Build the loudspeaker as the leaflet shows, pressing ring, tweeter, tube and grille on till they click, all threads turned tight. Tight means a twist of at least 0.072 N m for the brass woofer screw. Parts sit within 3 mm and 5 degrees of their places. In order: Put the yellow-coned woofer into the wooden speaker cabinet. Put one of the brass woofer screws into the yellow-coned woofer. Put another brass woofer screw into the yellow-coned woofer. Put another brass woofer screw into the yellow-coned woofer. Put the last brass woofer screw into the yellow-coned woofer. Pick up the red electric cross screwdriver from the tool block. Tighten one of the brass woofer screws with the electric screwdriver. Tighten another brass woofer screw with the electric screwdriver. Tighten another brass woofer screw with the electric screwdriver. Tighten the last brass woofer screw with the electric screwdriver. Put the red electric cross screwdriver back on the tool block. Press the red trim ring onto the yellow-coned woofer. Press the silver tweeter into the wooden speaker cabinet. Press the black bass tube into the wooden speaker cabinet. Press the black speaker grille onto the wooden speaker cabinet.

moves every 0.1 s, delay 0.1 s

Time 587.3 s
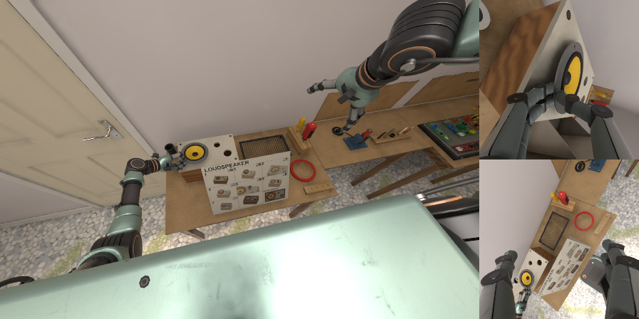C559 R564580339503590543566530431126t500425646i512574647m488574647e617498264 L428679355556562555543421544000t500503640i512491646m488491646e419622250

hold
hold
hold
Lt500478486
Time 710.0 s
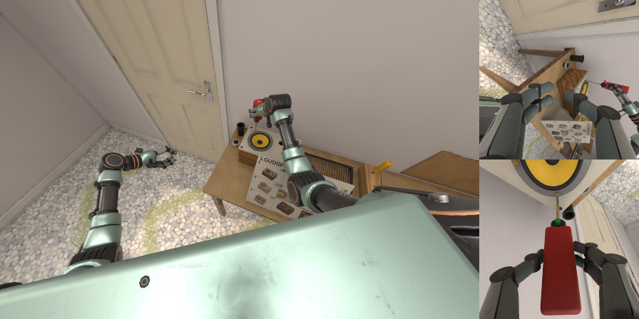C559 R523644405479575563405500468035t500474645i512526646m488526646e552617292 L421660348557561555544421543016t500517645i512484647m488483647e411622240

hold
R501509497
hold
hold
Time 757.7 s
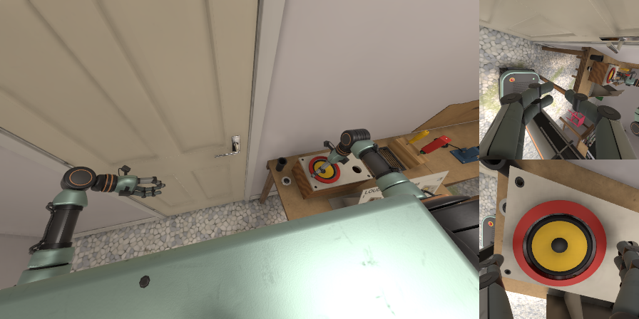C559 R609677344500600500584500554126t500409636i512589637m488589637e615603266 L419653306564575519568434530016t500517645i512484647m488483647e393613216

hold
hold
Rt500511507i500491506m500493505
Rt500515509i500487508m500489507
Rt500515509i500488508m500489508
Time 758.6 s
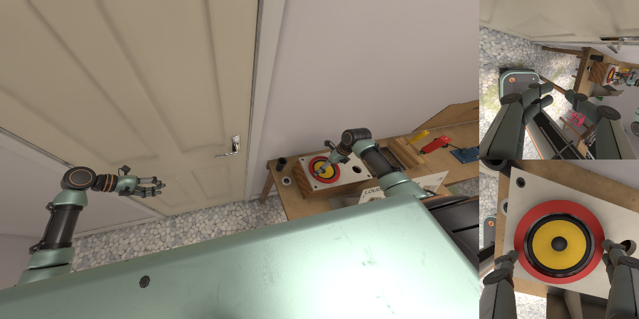C559 R609677344500600500584500554126t500424645i512571647m488571647e615603266 L419653306564575519569434530016t500517645i512484647m488483647e393613216

Rt500499500
Rt500504500
Rt500505502i500497501m500498501
Rt500513504i500489503m500490503
Rt500501499i500501500m500501499
R500501499i500503499
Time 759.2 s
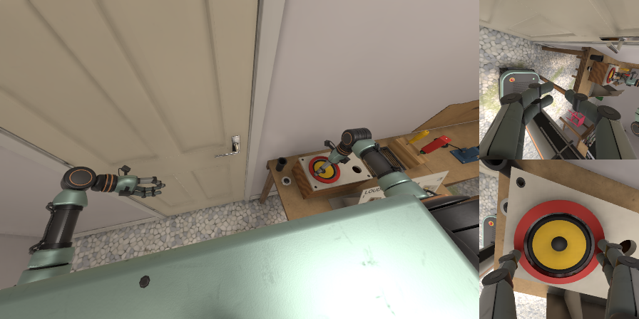C559 R609677344500600500584500554113t500434648i512564648m488565649e615603266 L419653306564575519569434530016t500517645i512484647m488483647e393613216

R500504499
R500506499t500497499
R500507499m500501500
R500509499
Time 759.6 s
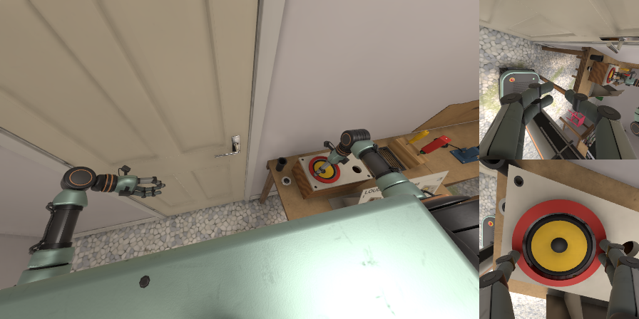C559 R609679344500600501584499554124t500429645i512570646m488570646e614605266 L419653306564574519568434530016t500517645i512484647m488483647e393613217

R500511499
R501514499
R501518499
R501520499m500499501 L502499502
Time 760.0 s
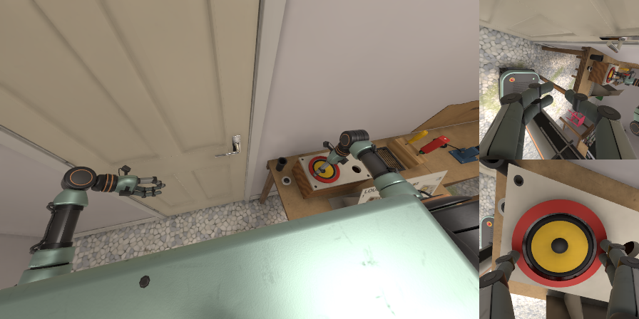C559 R610680346501600501584499554125t500429645i512570646m488571646e613606268 L419654307564574519568433530016t500517645i512484647m488483647e394614218

R501523499i500500501
R501524499m500498501
R502525499
R501524499498501500500i500498501m500497501
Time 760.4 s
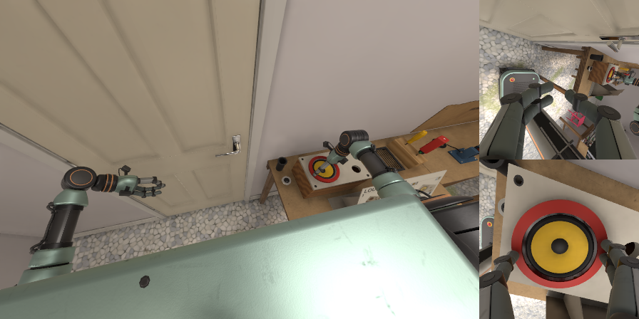C559 R610680346500600501584499554126t500428645i512571646m488571646e613606270 L419654307564574519568433530016t500517645i512484647m488483647e394614219

hold
Rt500501502i500498501m500497501
hold
Rt500502502
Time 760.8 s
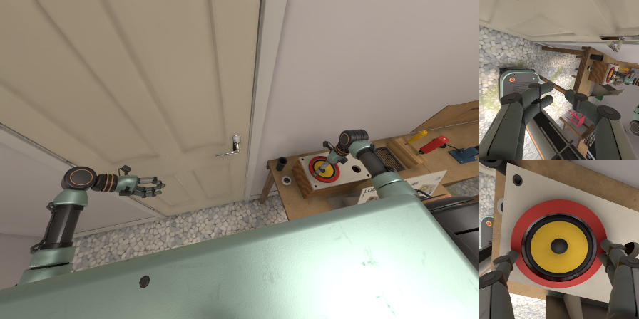C559 R610680347500600501584499554126t500427645i512571646m488571646e613606270 L419654307564574519568433530016t500517645i512484647m488483647e394614219

R500520498t500502502
R500513498m500498502
R500504498m500497502
R500494498i500498502
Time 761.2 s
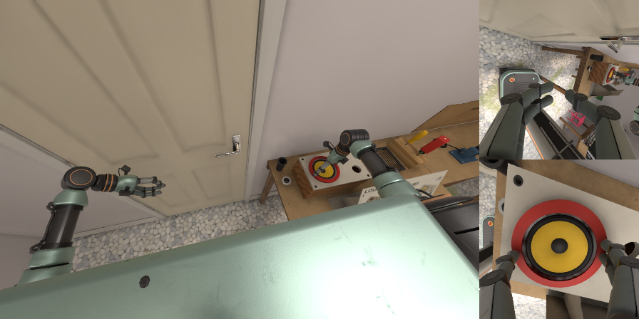C559 R609679344500600500584500554125t500429646i512570647m488570647e613605267 L419653307564574519568434530016t500517645i512484647m488483647e393613217

R500486499
R500480499i500499501
R500482497t500499499i500501499m500501499
Rm500502499
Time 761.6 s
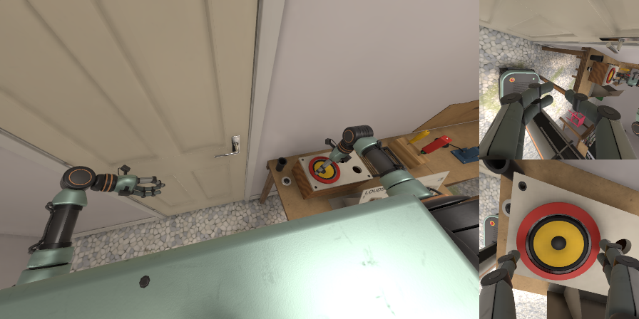C559 R609673344500600500584500554123t500429647i512569648m488568648e617601266 L418653306564575519569434530016t500517645i512484647m488483647e392613216

hold
hold
hold
hold
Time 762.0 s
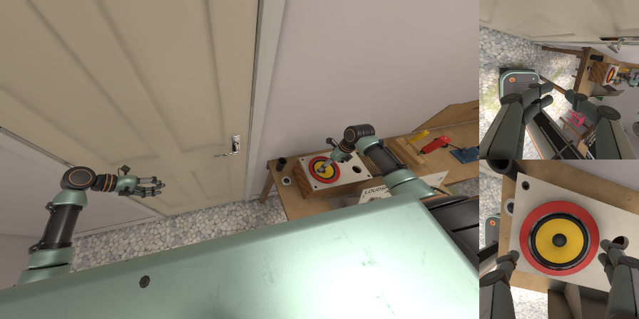C559 R609673344500600499584500554125t500428646i512571647m488570647e617601266 L418653306564575519569434530016t500517645i512484647m488483647e392613216

R495496498501491500500t500504500i500496500m500496500
R490493496502482500500t500512500i500488500m500489500
R483490494503471500500m500489500
R478490493503464499500t500509500i500489500m500489500
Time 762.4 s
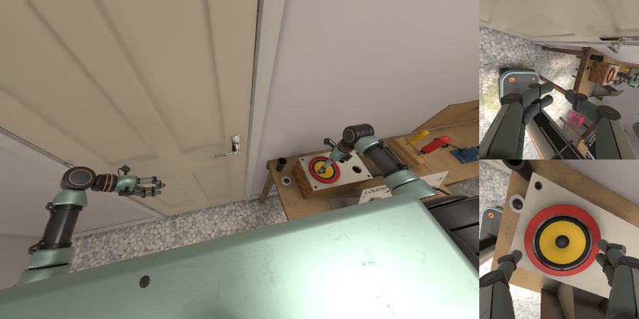C559 R605671343500600502569499572106t500438646i512561647m488561647e618600264 L419653306564575519569434530016t500517645i512484647m488483647e392613216

R472490494503459499500t500506500i500489500m500489500
R466492495502457498500t500505500i500489500m500489500
R458496495500456497500t500505500i500491500m500491500
R452501496499457496500t500507500i500496500m500496500
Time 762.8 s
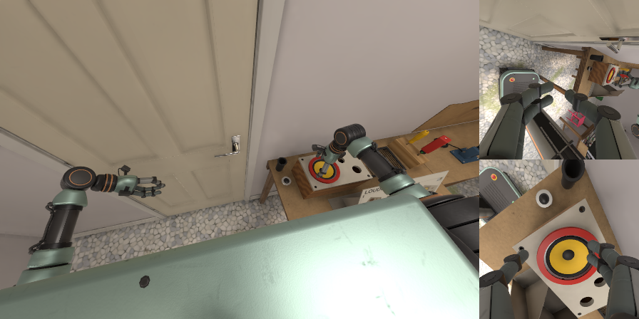C559 R591668341501600505514495599087t500445646i512549647m488549647e613605262 L418653306564575519569434530016t500517645i512484647m488483647e392613216

R454507498498457497500t500508500i500497500m500497500
R461512499498457498500t500501500i500496500m500497500
R471518499497457499500t500513500i500485499m500485499
R477523499497457500500t500502500i500499500m500499500
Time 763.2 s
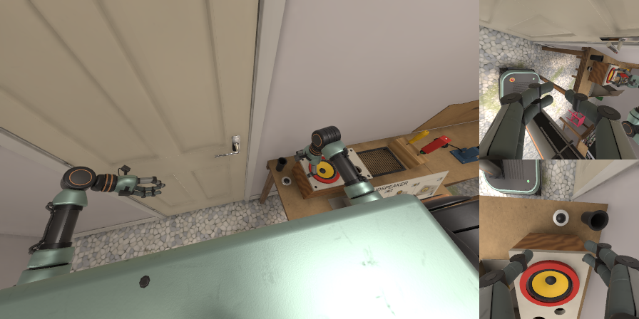C559 R575673340502600503453499588075t500451646i512543647m488543647e595619262 L419653306564574519568434530016t500517645i512484647m488483647e393613216

R483531500497461501500t500513498i500493499m500492499
R487540500498466501500t500497499i500507500m500507500
R492547500499479501500
R497547499
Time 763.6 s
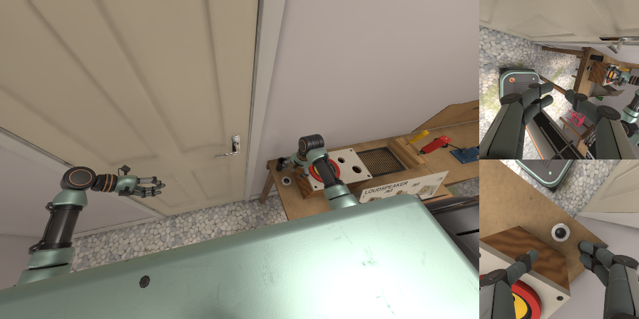C559 R568692341500600499418501557073t500455645i512544647m488544647e583624263 L419653306564575519568434530016t500517645i512484647m488483647e393613216

R500539499501499500500
R501525499
R501513499
R501504499500500500500
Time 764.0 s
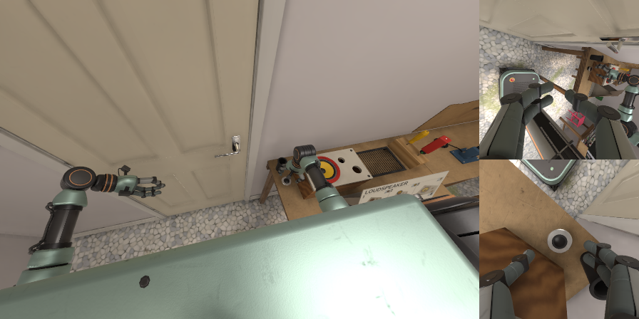C559 R568701341500600500418500557075t500453645i512546646m488546647e579626264 L419653306564575519568434530016t500517645i512484647m488483647e393613216

hold
hold
R500499499
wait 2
R500506499
R500513500
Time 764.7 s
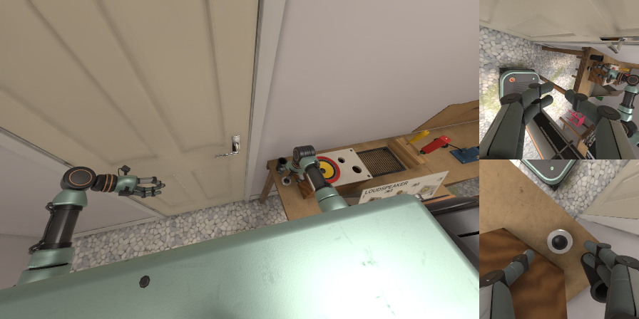C559 R568702341500600500418500557075t500453645i512546646m488546647e579626264 L419653306564575519568434530016t500517645i512484647m488483647e393613216

R500518500
R501520500
R501520500
R500517499
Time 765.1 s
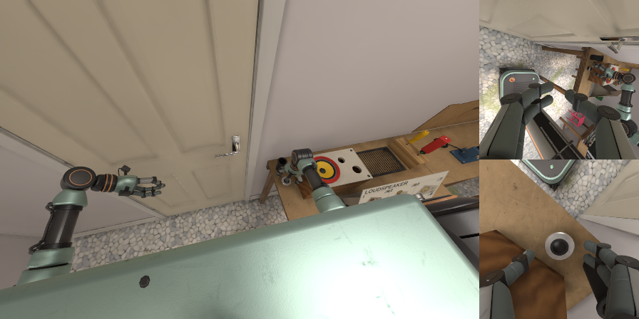C559 R568710341500600500418501557076t500453645i512546646m488546647e576626267 L419653306564575519568434530016t500517645i512484647m488483647e393613216

R500512499
R500508499
R501504499
hold
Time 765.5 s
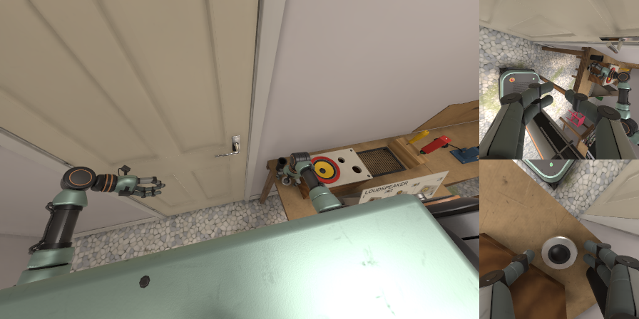C559 R568715341500600500418500557076t500453645i512546646m488546647e574626268 L419653306564574519568434530016t500517645i512484647m488483647e393613216

R501500499
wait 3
Rt500505500i500495500m500495500
hold
Rt500505500i500495500m500495500
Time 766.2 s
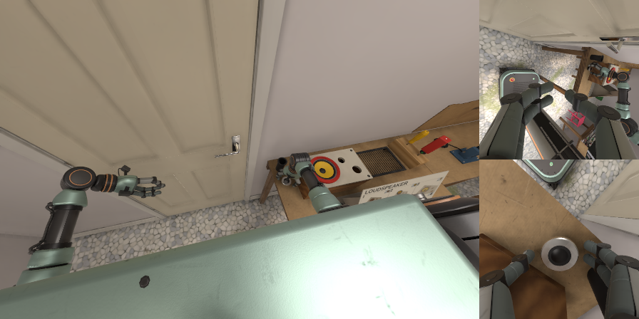C559 R568715341500600500418500557069t500456645i512543646m488543647e574626268 L419653306564575519568434530016t500517645i512484647m488483647e393613216

Rt500505500i500495500m500495500
Rt500505500i500495500m500495500
Rt500505500i500495500m500495500
Rt500505500i500495500m500495500
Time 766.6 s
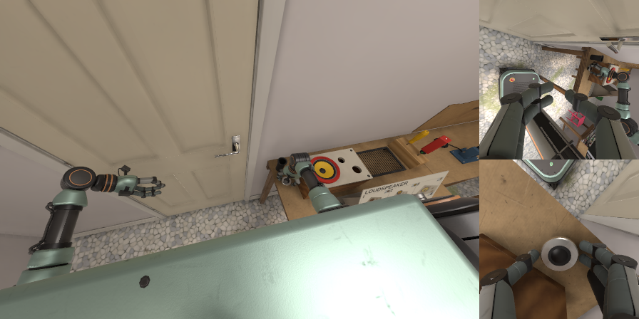C559 R568715341500600500418500557057t500462645i512537647m488537647e574626268 L419653306564574519568434530016t500517645i512484647m488483647e393613216

Rt500505500i500495500m500495500
Rt500505500i500495500m500495500
Rt500505500i500495500m500495500
Rt500501500i500499500m500499500
Rt500504499i500497499m500497499
Rt500508498i500494499m500494499
Rt500511498i500492499m500492499
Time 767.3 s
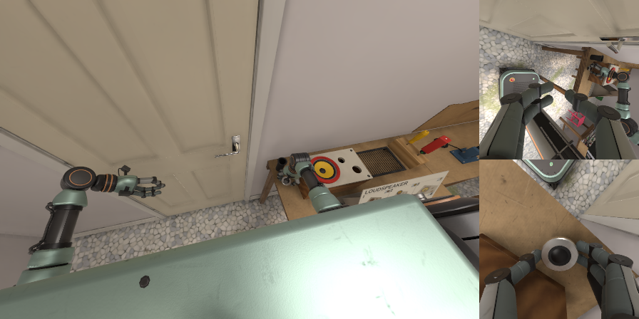C559 R568715341500600500418500557050t500466645i512533646m488533647e574626268 L419653306564574519568434530016t500517645i512484647m488483647e393613216

R500493500
R500484500t500511498i500492499m500492499
R501471499
R501458499t500510498
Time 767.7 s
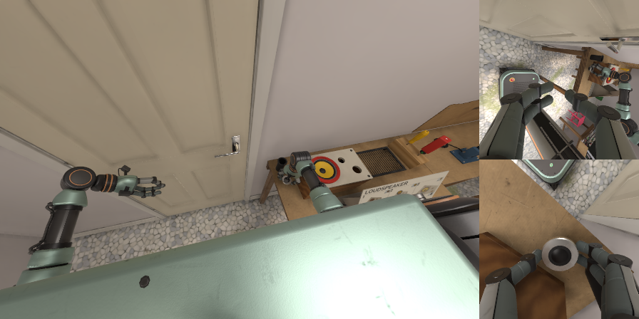C559 R568709341500600500418500557049t500467645i512533647m488533647e576626266 L419653306564574519568434530016t500517645i512484647m488483647e393613216

R501450499
R503445499501501500500
R506443498501502500500
R510443498500503499500
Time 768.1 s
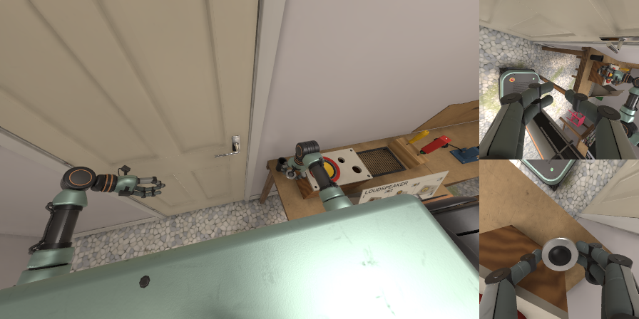C559 R570687341501600501418500558049t500467645i512533647m488533647e585624262 L419653306564574519568434530016t500517645i512484647m488483647e393613216

R513444497500504498500
R514444497501504498500
R515446497501504499500
R517446497500505499500
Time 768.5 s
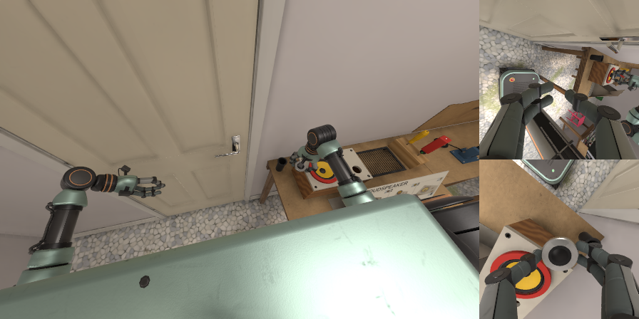C559 R576661340503600502422501563049t500467645i512533647m488533647e599617264 L419653306564574519568434530016t500517645i512484647m488483647e393613216

R522448500500506498500
R528452503500506498500
R535470509500506500500
R543493516500506501500
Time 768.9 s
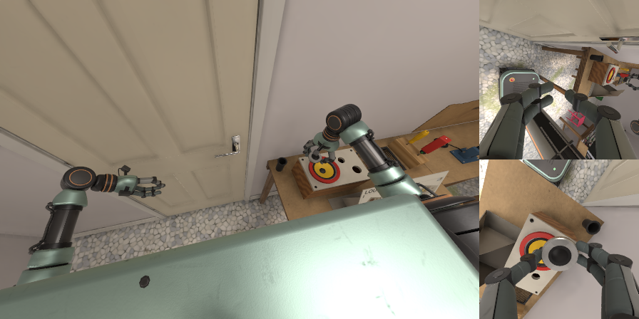C559 R586646342505600502427502569049t500467645i512533647m488533647e616600269 L419653306564574519568434530016t500517645i512484647m488483647e393613216

R546514519500505502500
R542528519500504502500
R541533519500504502500
R541533518501505502500
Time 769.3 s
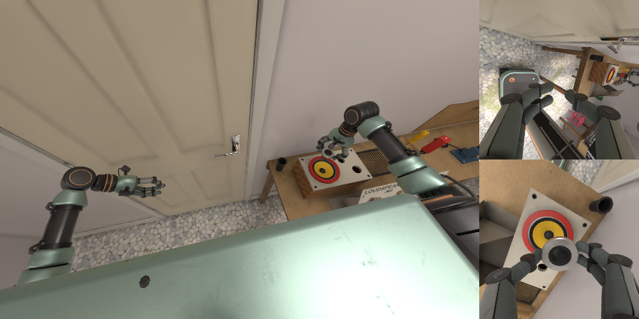C559 R604655350502600501432501574049t500467645i512533647m488533647e618597271 L418653306564575519569434530016t500517645i512484647m488483647e392613216

R544530516501506501500
R548526513500507501500
R549522510499508500500
R549520508500508500500
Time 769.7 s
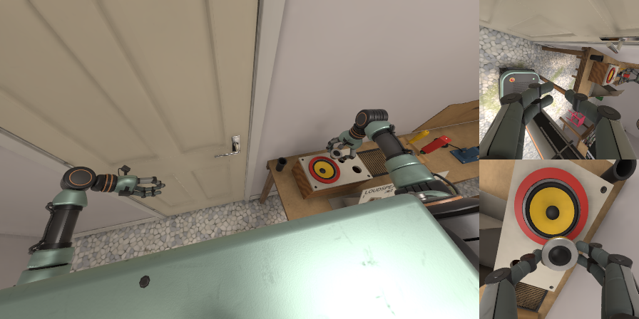C559 R624667356500600500440500580049t500467645i512533647m488533647e614598278 L419653306564575519569434530016t500517645i512484647m488483647e392613216

R539518506500507500500
R525516503500505499500
R512512501
R504506499
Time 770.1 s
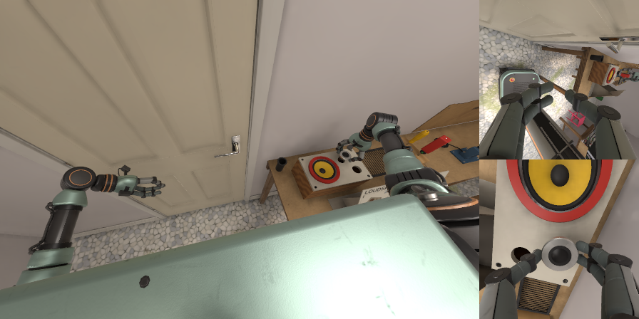C559 R636674358500600500447500585049t500467645i512533647m488533647e610598285 L418653306564575519569434530016t500517645i512484647m488483647e392613216

hold
hold
hold
hold
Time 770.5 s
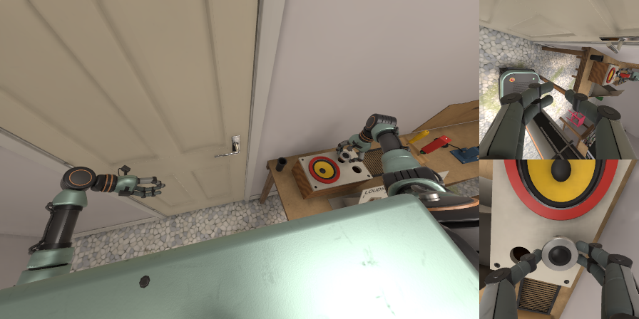C559 R637675359500600500446500584049t500467645i512533647m488533647e610598285 L418653306564575519569434530016t500517645i512484647m488483647e392613216

R500502498501500500500
R500506497
R500508497
R499507498
R499505498
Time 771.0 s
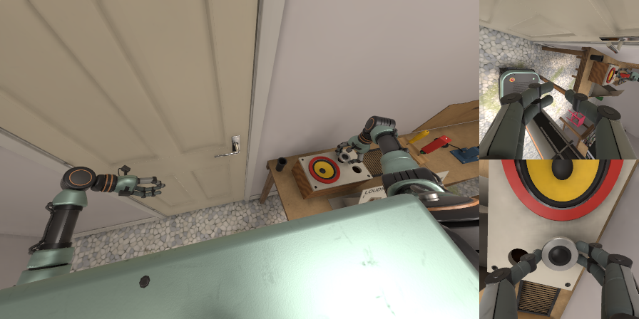C559 R637678358500600501446499584049t500467645i512533647m488533647e609599285 L419653306564575519569434530016t500517645i512484647m488483647e392613216

R499505499
R499506499
R499506499
hold
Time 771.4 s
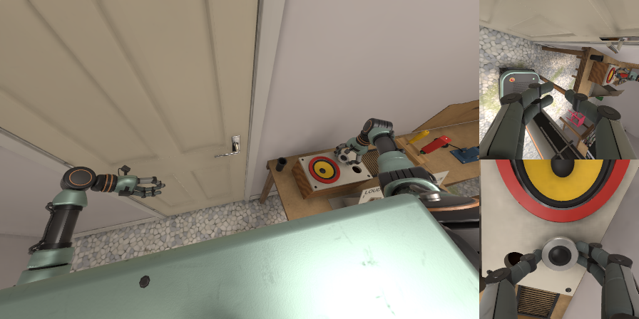C559 R637681358500600501446499584049t500467645i512533647m488533647e607600287 L419653306564575519569434530016t500517645i512484647m488483647e392613216

hold
R500499498
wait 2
Rt500505499i500496499m500496499
Rt500501500i500500501m500500501
Rt500498500i500502500m500502500
Rt500497500i500503500m500503500
